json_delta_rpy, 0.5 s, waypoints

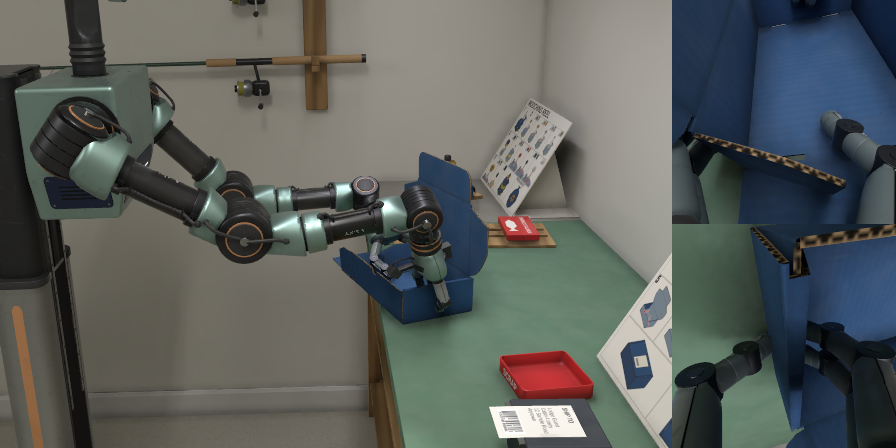R 702 -97 34, 19 34 -92, -31 91 27, 17, tips 0 -16 144, 12 18 146, -12 18 145. L 670 115 24, 32 -80 -50, -94 -25 -21, 71, tips 0 40 145, 12 -50 146, -12 -46 147. Base. Camera 457 -1493 664, 3 95 -31, 100 -4 -2

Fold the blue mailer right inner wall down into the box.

{"right": {"position": {"x": -10.8, "y": -7.5, "z": -4.1}, "rotation": {"roll": 0.7, "pitch": 0.5, "yaw": -2.8}, "grip": 0.02, "thumb": {"thumb_x": 0.0, "thumb_y": 18.8, "thumb_z": -8.2}, "index": {"index_x": 0.0, "index_y": -19.0, "index_z": -7.0}, "middle": {"middle_x": 0.0, "middle_y": -18.3, "middle_z": -6.9}}, "left": {"position": {"x": -0.6, "y": -1.7, "z": -6.5}, "rotation": {"roll": 0.2, "pitch": 0.1, "yaw": -0.1}, "grip": 0.58, "thumb": {"thumb_x": 0.0, "thumb_y": 4.4, "thumb_z": 1.1}, "index": {"index_x": 0.0, "index_y": 4.6, "index_z": 0.4}, "middle": {"middle_x": 0.0, "middle_y": 0.6, "middle_z": 0.0}}, "base": {"forward": 0.5, "left": 0.3, "turn_left": 0.0}}
